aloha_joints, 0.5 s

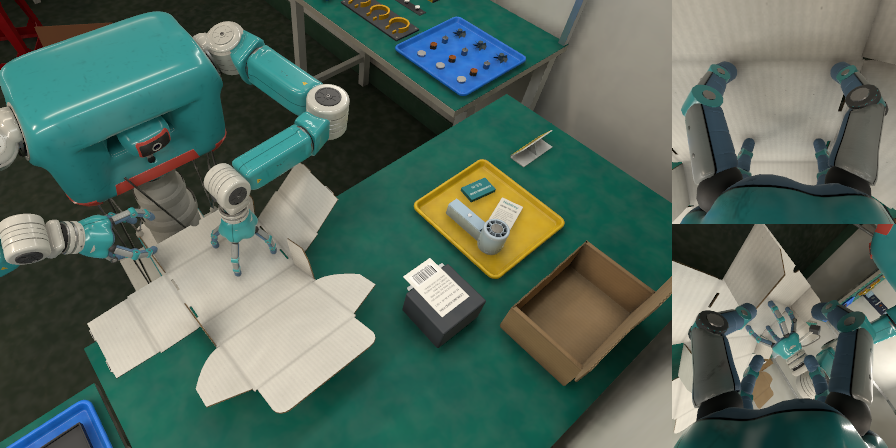R joints 51 62 -27 130 106 -66 -23, 361 -114 127, -3 77 -63, -3 63 77, 78, tips 0 -46 123, 46 0 123, 0 46 123, -46 0 123. L joints 87 36 -70 102 85 -91 41, 438 66 13, 1 0 -100, -74 68 -1, 119, tips 0 67 122, 67 0 122, 0 -66 124, -66 0 123. Torso joints 265. Base. Camera 1050 -123 941, -47 35 -81, 59 81 0
[1.522, 0.626, -1.226, 1.782, 1.491, -1.586, 0.710, 0.95, 0.000, 0.067, 0.122, 0.067, 0.000, 0.122, 0.000, -0.066, 0.124, -0.066, 0.000, 0.123, 0.885, 1.078, -0.470, 2.272, 1.844, -1.150, -0.400, 0.62, 0.000, -0.046, 0.123, 0.046, 0.000, 0.123, 0.000, 0.046, 0.123, -0.046, 0.000, 0.123, 0.265, 0.000, 0.000, 0.000]

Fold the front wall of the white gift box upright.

[1.535, 0.635, -1.211, 1.783, 1.514, -1.603, 0.705, 0.16, 0.000, 0.022, 0.120, 0.004, 0.000, 0.111, 0.000, -0.003, 0.113, -0.004, 0.000, 0.112, 1.075, 1.086, -0.594, 2.360, 1.681, -1.220, 0.052, 0.62, 0.000, -0.046, 0.123, 0.046, 0.000, 0.123, 0.000, 0.046, 0.123, -0.046, 0.000, 0.123, 0.264, 0.000, 0.000, 0.000]
